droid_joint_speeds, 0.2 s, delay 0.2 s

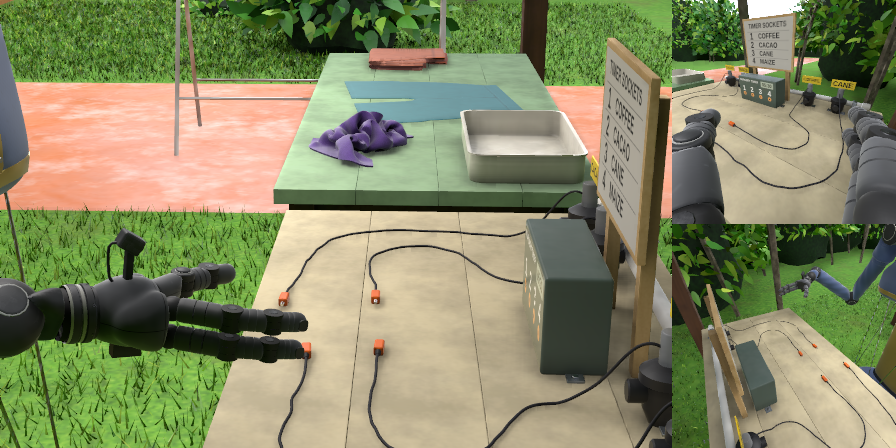R joints -2 25 24 125 -64 -4 141, 686 -285 204, 72 68 -14, 69 -73 -5, 152, tips 0 -92 177, 15 90 178, -15 90 178. Torso joints 747. Camera 1084 -1346 664, -26 91 -31, 96 27 -1

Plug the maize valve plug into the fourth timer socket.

[0.01, -0.03, -0.06, 0.04, 0.02, -0.08, 0.00, 0.05, 0.000, 0.045, 0.000, 0.000, -0.045, 0.000, 0.000, -0.045, 0.000, 0.001]
